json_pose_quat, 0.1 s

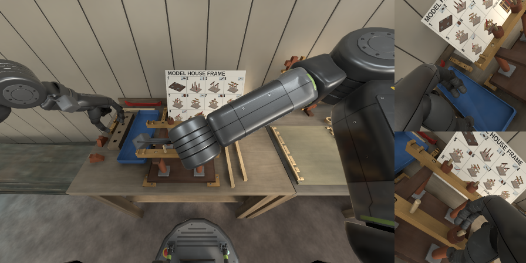R 348 24 981, 3 1 -100, 100 0 3, 38, tips 15 21 124, 24 73 126, 7 73 126, -10 41 63, -22 39 58. L 426 293 1023, -1 0 -100, -91 42 1, 38, tips 15 -20 125, 24 -73 125, 7 -74 125, -10 -41 66, -21 -39 60. Base. Head 0 45. Camera 105 2 1350, 66 0 -75, 0 -100 0
{"right": {"position": [0.348, 0.024, 0.981], "rotation": [0.006, 0.706, 0.708, 0.015], "gripper": 0.038, "thumb": [0.015, 0.021, 0.124], "index": [0.024, 0.073, 0.126], "middle": [0.007, 0.073, 0.126], "ring": [-0.010, 0.041, 0.063], "little": [-0.022, 0.039, 0.058]}, "left": {"position": [0.426, 0.293, 1.023], "rotation": [0.003, 0.537, -0.844, -0.002], "gripper": 0.038, "thumb": [0.015, -0.020, 0.125], "index": [0.024, -0.073, 0.125], "middle": [0.007, -0.074, 0.125], "ring": [-0.010, -0.041, 0.066], "little": [-0.021, -0.039, 0.060]}, "base": [0.000, 0.000, 0.000], "head": [0.000, 0.786]}

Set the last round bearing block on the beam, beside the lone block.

{"right": {"position": [0.352, 0.020, 1.004], "rotation": [0.007, 0.706, 0.708, 0.016], "thumb": [0.014, 0.021, 0.124], "index": [0.024, 0.074, 0.125], "ring": [-0.010, 0.041, 0.065]}, "left": {"ring": [-0.010, -0.040, 0.065]}, "head": [-0.001, 0.783]}
